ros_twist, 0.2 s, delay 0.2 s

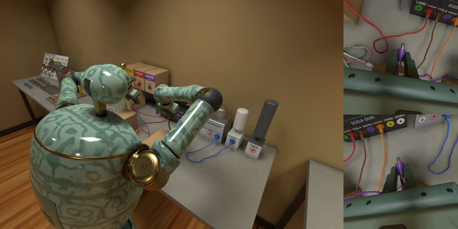R 546 -15 216, 51 -2 -86, -1 -100 1, 17. L 542 290 209, 49 0 -87, 0 -100 0, 16. Base. Camera -152 -492 732, 70 49 -51, 60 -80 4

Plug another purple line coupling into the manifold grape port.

right_twist: {linear: {x: 0.000, y: 0.000, z: 0.000}, angular: {x: 0.00, y: 0.00, z: 0.00}}
right_gripper: {position: 0.000}
left_twist: {linear: {x: 0.000, y: 0.000, z: 0.000}, angular: {x: 0.00, y: 0.00, z: 0.00}}
left_gripper: {position: 0.000}
cmd_vel: {linear: {x: 0.057, y: 0.190}, angular: {z: 0.01}}
